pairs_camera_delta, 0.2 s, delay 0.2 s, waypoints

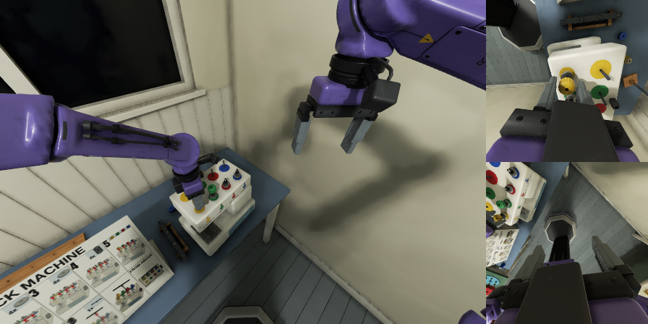R 160 -33 326, 0 73 68, 100 -2 2, 94. L -152 124 535, 0 73 68, -49 -59 64, 40. Base. Camera 1465, 0 -73 -68

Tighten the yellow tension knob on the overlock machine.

R: position x=-1 y=+0 z=+0 | L: position x=-1 y=+1 z=+0 rotation rx=+0.0 ry=-5.6 rz=-5.2 | base forward=+0 left=+0 turn_left=+0.0
